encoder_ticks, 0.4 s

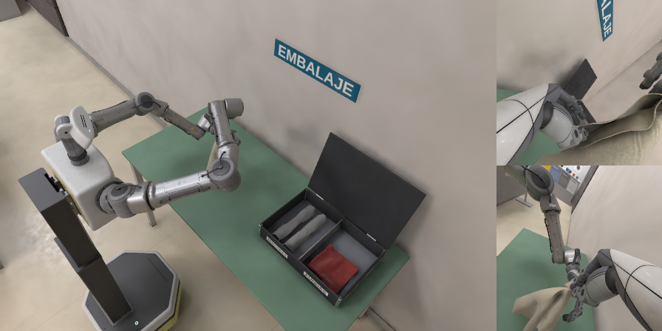R joints 94 61 -72 99 112 -59 -11, 673 -116 432, 0 0 -100, 37 93 0, 0, tips 18 47 134, 26 56 136, 7 48 134, -11 51 131. L joints 85 24 -118 60 58 52 126, 713 -129 291, -55 -83 -9, -84 55 0, 16, tips 16 -35 134, 25 -69 136, 6 -65 135, -11 -67 131. Torso joints 793. Base. Camera -143 -1110 1603, 47 47 -75, 72 -69 2
3122,2738,1229,3170,3322,1376,1926,0,18,47,134,26,56,136,7,48,134,-11,51,131,3016,2318,700,2732,2705,2644,3484,16,16,-35,134,25,-69,136,6,-65,135,-11,-67,131,793,0,0,2048

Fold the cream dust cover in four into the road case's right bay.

3122,2738,1229,3170,3321,1377,1927,0,21,71,121,20,37,128,5,43,131,-11,52,131,3018,2322,701,2737,2704,2643,3484,21,16,-32,134,25,-69,135,6,-69,135,-11,-69,131,793,0,0,2048
